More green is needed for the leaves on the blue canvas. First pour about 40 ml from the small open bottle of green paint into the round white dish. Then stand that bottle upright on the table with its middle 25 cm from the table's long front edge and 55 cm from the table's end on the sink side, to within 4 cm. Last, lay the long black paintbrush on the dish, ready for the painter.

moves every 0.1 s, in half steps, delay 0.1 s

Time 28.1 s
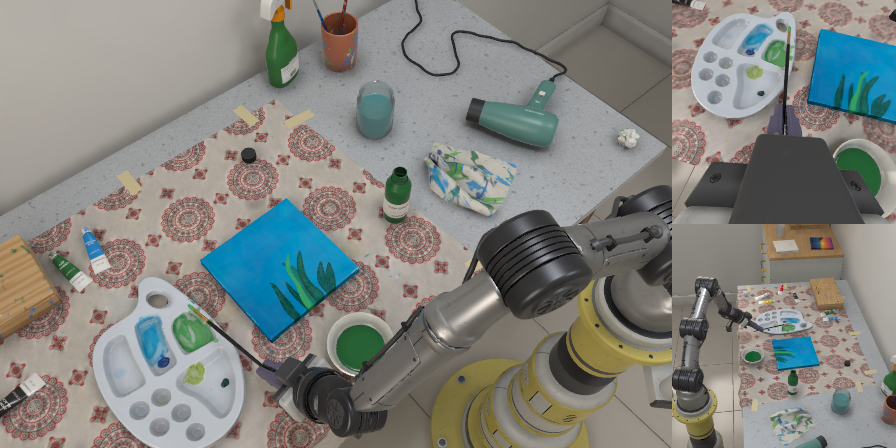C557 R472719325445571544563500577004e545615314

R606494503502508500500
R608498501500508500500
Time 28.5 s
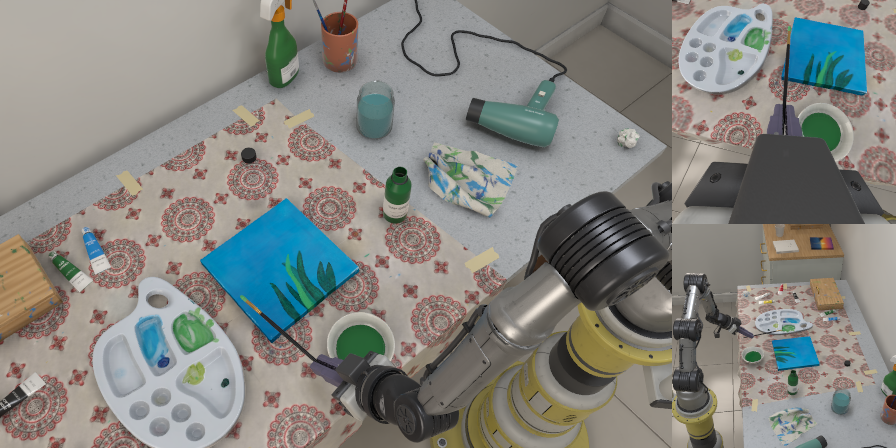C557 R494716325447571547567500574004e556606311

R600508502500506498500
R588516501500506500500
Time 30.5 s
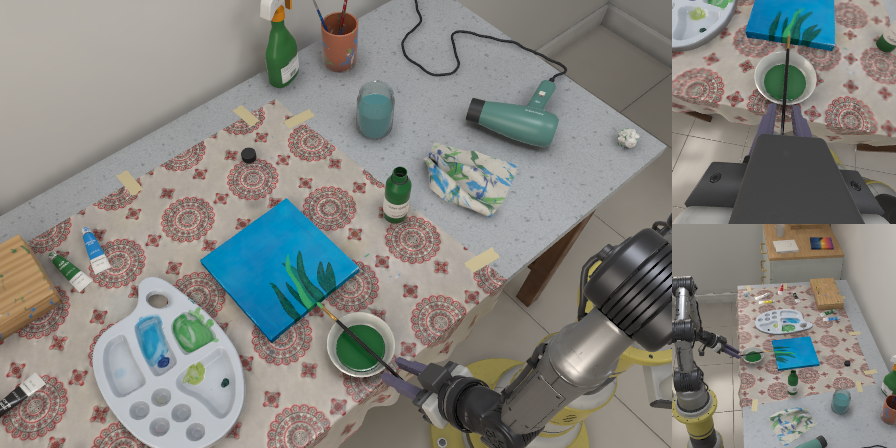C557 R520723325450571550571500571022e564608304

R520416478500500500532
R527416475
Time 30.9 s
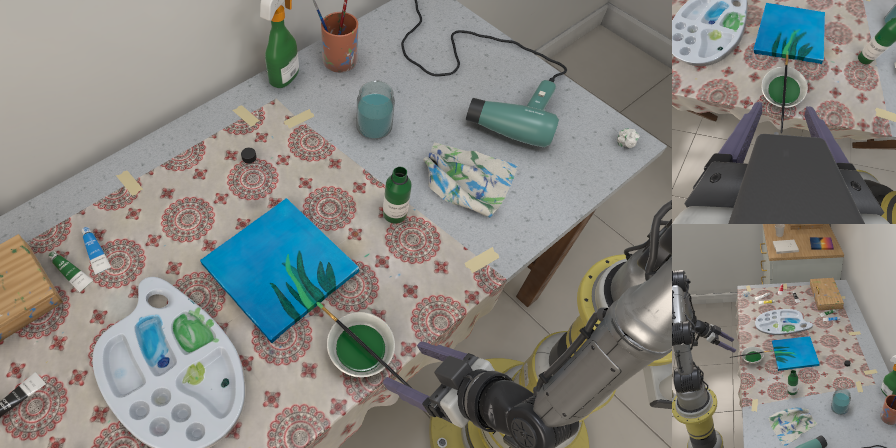C557 R524706321450571549570500571068e576594309

R513468487502500500500
R505486494
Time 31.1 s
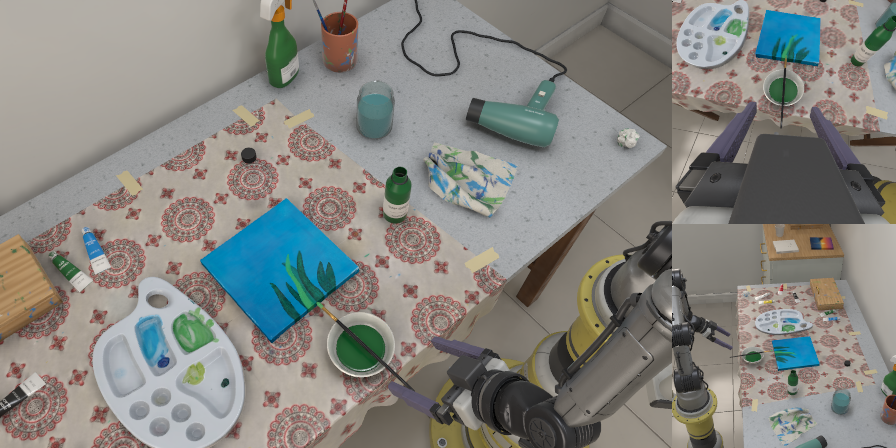C557 R526699319450571550571500571080e581590311

hold
hold
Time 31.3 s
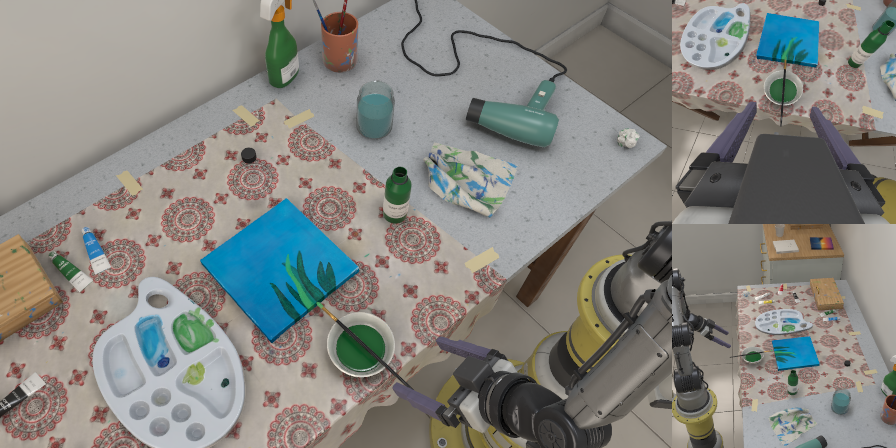C557 R527698318450571550571500571080e582589311

hold
hold
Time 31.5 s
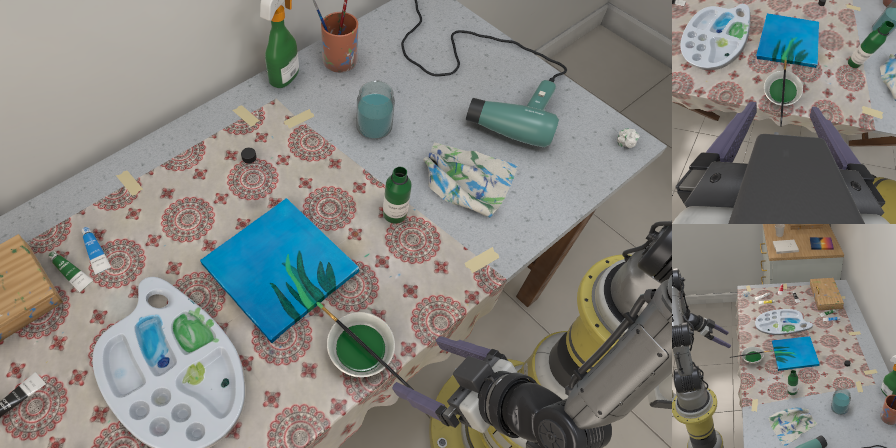C557 R527698318450571550571500571080e582589311

hold
hold
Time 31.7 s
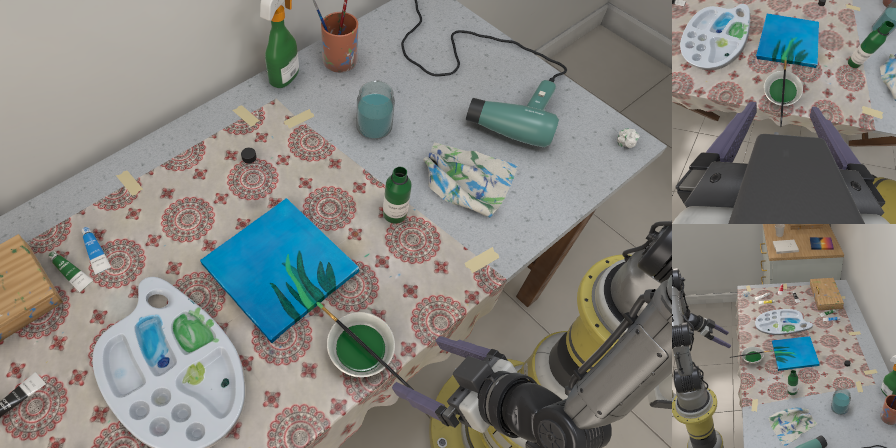C557 R527698318450571550571500571080e582589311

hold
hold
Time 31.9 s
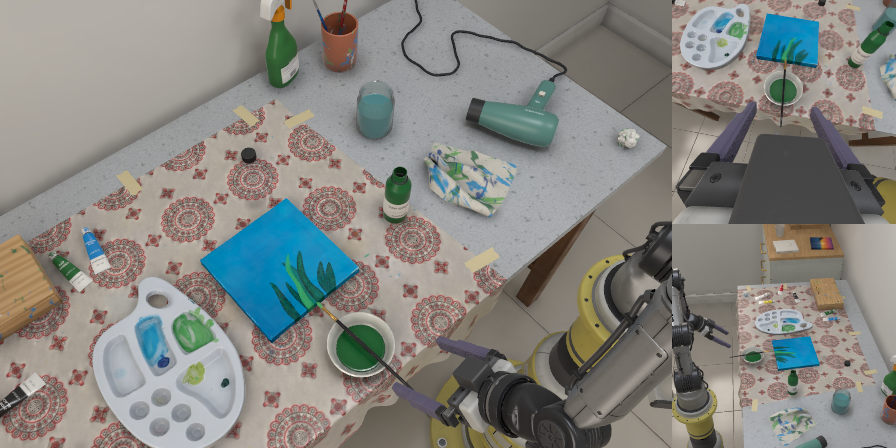C557 R527698318450571550571500571080e582589311

hold
hold
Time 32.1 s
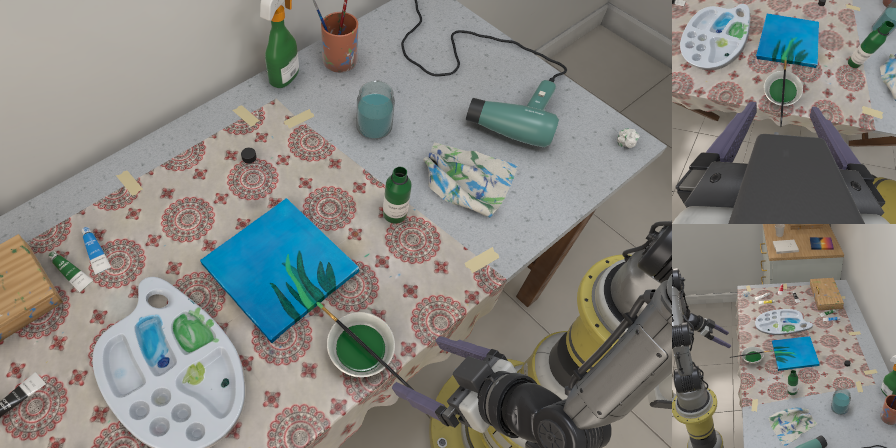C557 R527698318450571550571500571080e582589311

hold
hold
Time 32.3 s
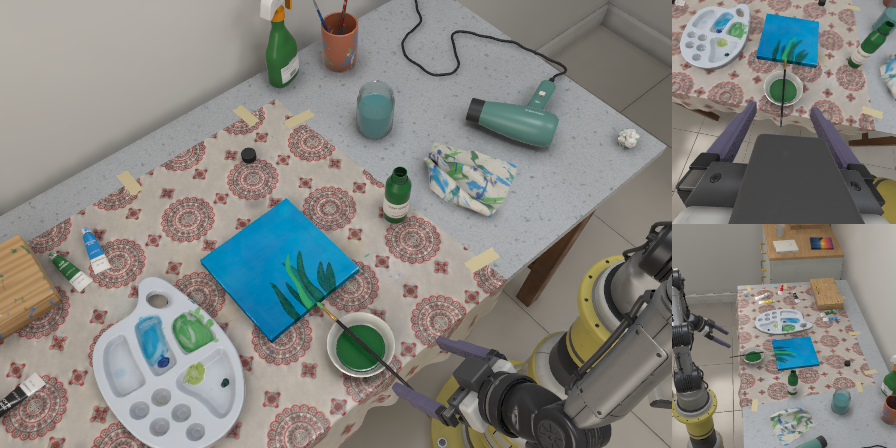C557 R527698318450571550571500571080e582589311

hold
hold
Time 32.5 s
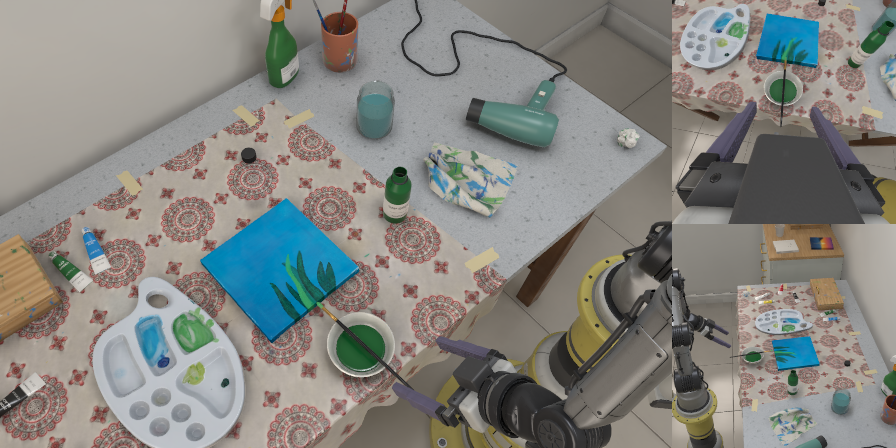C557 R527698318450571550571500571080e582589311

hold
hold
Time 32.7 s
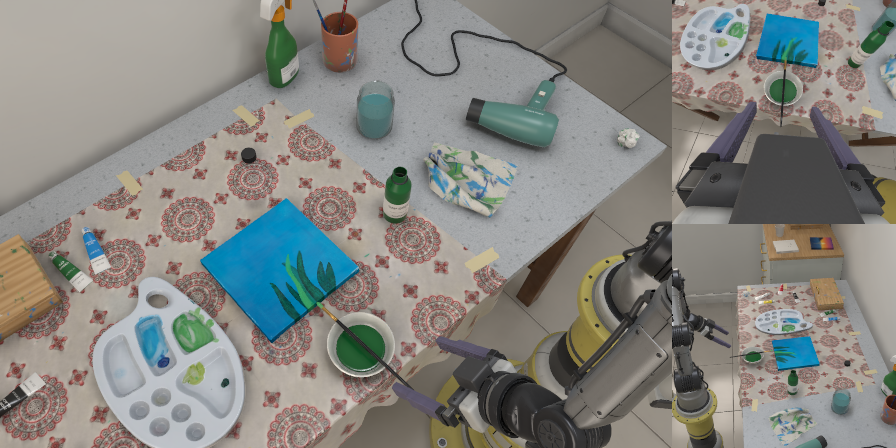C557 R527698318450571550571500571080e582589311

done
